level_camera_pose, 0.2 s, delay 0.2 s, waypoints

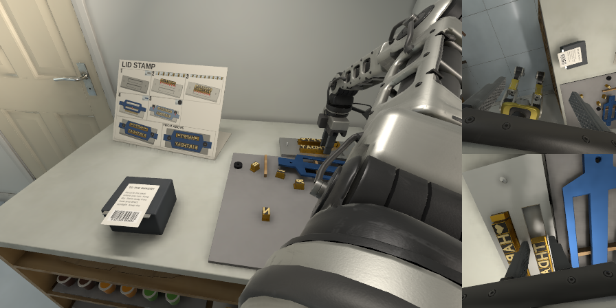R 318 380 579, 0 100 0, -12 0 -99, 33. L -271 3 155, 0 100 0, 58 0 82, 110. Base. Head -55 35. Camera 1279, 0 58 82, 100 0 0
R580595395500600500488500401033 L432501289500600500558500582110 B500500500 E500500

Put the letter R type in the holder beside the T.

R575590390500600500510500401033 E501500
